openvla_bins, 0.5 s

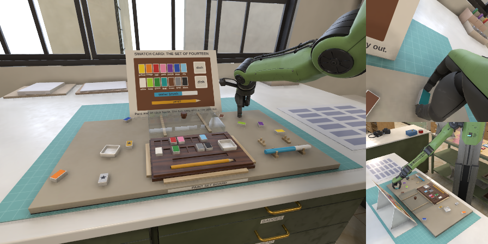R 243 -43 773, 7 88 47, 30 -47 83, 14, tips 15 26 124, 15 66 125, 6 43 73, -10 40 65. Camera 337, 1 -90 -44

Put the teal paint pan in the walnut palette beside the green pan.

125 104 109 136 126 117 0 128 131 127 128 126 128 128 128 125 128 128 126
